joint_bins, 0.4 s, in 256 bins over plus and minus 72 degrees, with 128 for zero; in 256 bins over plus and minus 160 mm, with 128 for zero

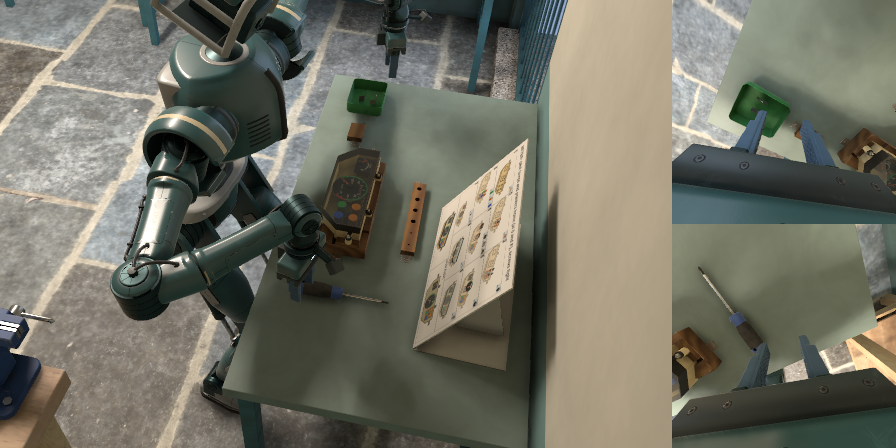R joints 74 78 -68 131 -88 97 -120, 327 -302 128, 0 1 -100, -12 -99 -1, 42. L joints 103 106 -91 126 -86 100 -133, 271 448 152, 1 -1 -100, 46 -89 1, 48. Torso joints 381. Base. Camera 668 -1095 1256, -22 64 -74, 93 35 3

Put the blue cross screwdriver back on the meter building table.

126 160 131 125 135 123 116 97 128 128 128 128 128 128 128 111 128 128 128 128
